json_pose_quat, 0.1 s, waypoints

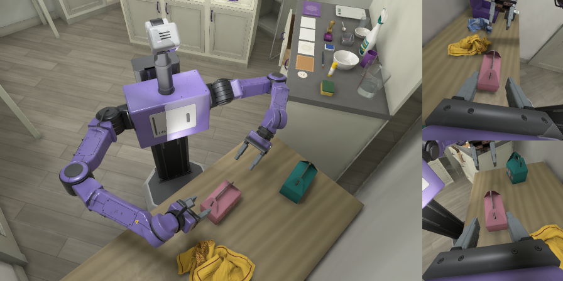R 518 -27 1033, -35 74 -57, 90 43 0, 60. L 410 200 1034, 35 -74 -57, -90 -43 0, 60. Base. Camera 867 -153 1916, -55 24 -80, 37 93 3
{"right": {"position": [0.518, -0.027, 1.033], "rotation": [0.391, -0.475, -0.749, -0.248], "gripper": 0.060}, "left": {"position": [0.410, 0.200, 1.034], "rotation": [0.248, 0.751, -0.473, 0.389], "gripper": 0.060}, "base": [0.000, 0.000, 0.000]}

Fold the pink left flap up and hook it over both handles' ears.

{"done": true}
